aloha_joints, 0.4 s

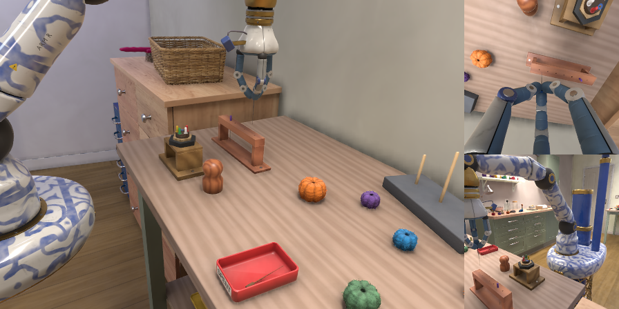R joints 5 34 -6 58 4 88 -80, 599 -73 187, 0 1 -100, 34 94 1, 1, tips 0 -8 146, 7 4 146, -8 5 146. Torso joints 458. Base. Camera 135 -683 391, 50 75 -43, 84 -54 3
[0.080, 0.598, -0.110, 1.019, 0.071, 1.532, -1.396, 0.01, 0.000, -0.008, 0.146, 0.007, 0.004, 0.146, -0.008, 0.005, 0.146, 0.458, 0.000, 0.000, 0.000]

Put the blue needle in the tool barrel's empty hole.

[-0.004, 0.331, -0.096, 1.401, 0.041, 1.416, -1.316, 0.00, 0.000, -0.005, 0.145, 0.001, 0.001, 0.143, -0.003, 0.002, 0.143, 0.458, 0.000, 0.000, 0.000]
